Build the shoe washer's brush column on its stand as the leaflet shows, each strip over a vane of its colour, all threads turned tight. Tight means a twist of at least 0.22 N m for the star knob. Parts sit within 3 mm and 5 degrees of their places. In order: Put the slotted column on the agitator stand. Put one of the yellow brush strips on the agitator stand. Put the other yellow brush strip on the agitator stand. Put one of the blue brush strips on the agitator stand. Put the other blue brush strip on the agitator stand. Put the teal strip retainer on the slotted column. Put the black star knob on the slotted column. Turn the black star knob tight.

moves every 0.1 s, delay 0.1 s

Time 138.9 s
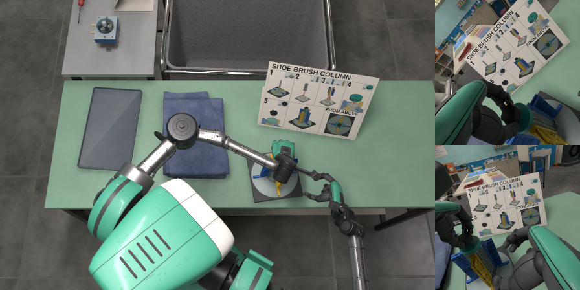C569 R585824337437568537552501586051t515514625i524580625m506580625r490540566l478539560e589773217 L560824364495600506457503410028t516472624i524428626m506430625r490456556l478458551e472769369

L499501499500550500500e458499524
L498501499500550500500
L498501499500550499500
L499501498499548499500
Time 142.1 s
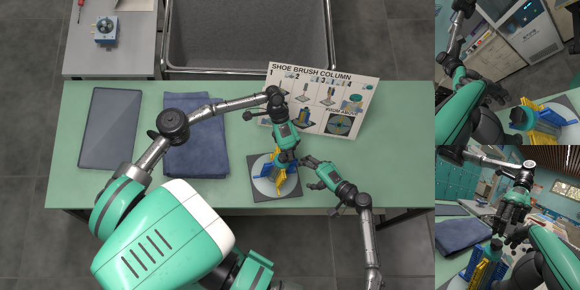C569 R577814346458587524452456576066t515506625i524587625m506587625r490540566l478539560e597767238 L556813370514599495457511590060t515491624i524416625m506416625r490460564l478460557e462774374

R490491508508472486500e504500532 L476497516490470493500e438513521
R491491509508471486500e503500535 L476499516489470494500e439514514
R491493510507471486500 L477499517488471494500l501500501e444511508
R491496510506471487500 L477499517487471494500e446509503
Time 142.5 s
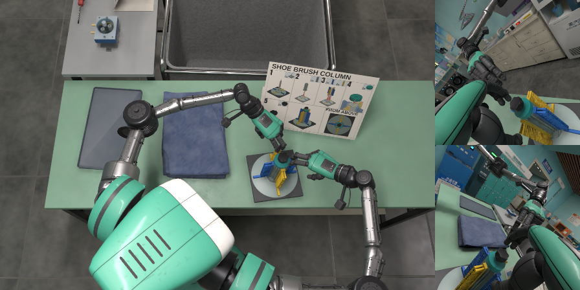C569 R574811349466592519421461548066t515506625i524587625m506587625r490540566l478539560e598767248 L547812376525596490428525564060t515491624i524416625m506416625r490460566l478460558e442778380

R490498510505471488500 L477500517486471494500e448506499
R489501510504470488500 L477500517486472495500l500501501
R489503511503470488500 L477499517485472496500
R489505511502470488500 L477499516484472496500
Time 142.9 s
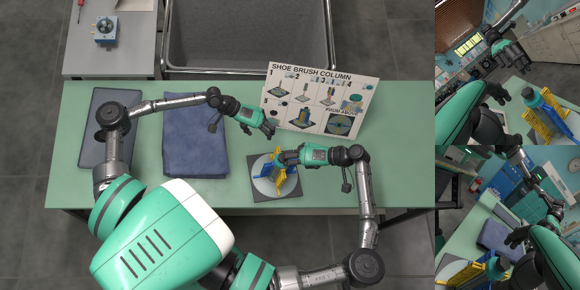C569 R570811353476596513403475505066t515506625i524587625m506587625r490540566l478539560e597765266 L538812383538591485411541522060t515491624i524416625m506416625r490460566l479461559e420780380

R489505511501470489500e484492545 L477499516483473496500
R489505511501469490500 L477499516482474497500
R489504511500469490500 L477499517481474497500
R489506510499469490500 L478501516480475498500
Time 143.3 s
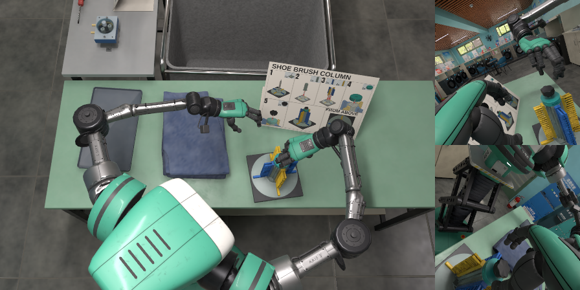C569 R566813358486599506409490461066t515506625i524587625m506587625r490540566l478539560e591762284 L528811390550585481414545475060t515491624i524416625m506416625r490460566l478461560e403777376

R490505511499470491500e473491539 L478499517479475498500
R491504510498473493500 L478499517478476498500
R492503508498478494500 L478499517477476498500
R494502505499484495500 L478499516477477499500
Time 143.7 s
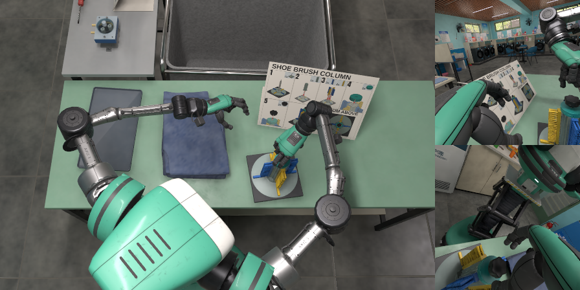C569 R562815363497600499435498424066t515506625i524587625m506587625r490540566l478539560e578760303 L518810398562575476436531430060t515491624i524416625m506416625r490460566l478461560e391773371

R497501502499490497500 L479500515477478500500
L481499514479481500500
R500501500500499499500 L485499512482485499500
L489500509487489500500
